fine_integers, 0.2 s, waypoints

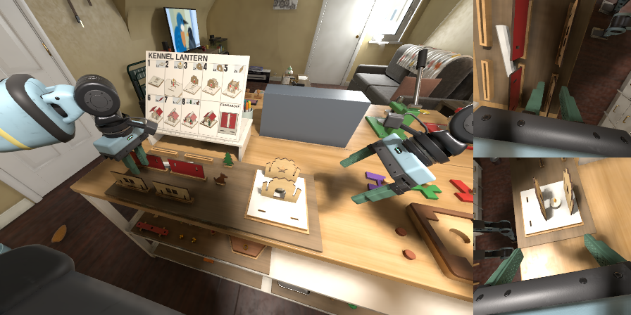R 538 -192 958, 0 57 -82, 100 0 0, 110. L 459 386 932, 1 0 -100, -100 0 -1, 28. Base. Head 15 42. Camera 212 22 1264, 72 19 -67, 26 -97 0
53776,-19206,95771,-18736,-18817,-5833,11000,45860,38582,93160,-22183,22183,-57,2842,0,0,0,2618,7328

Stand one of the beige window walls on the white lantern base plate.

53783,-19227,95731,-18741,-18817,-5816,11000,45154,43151,92660,-22174,22164,-9,2842,-1,20,0,2616,7329
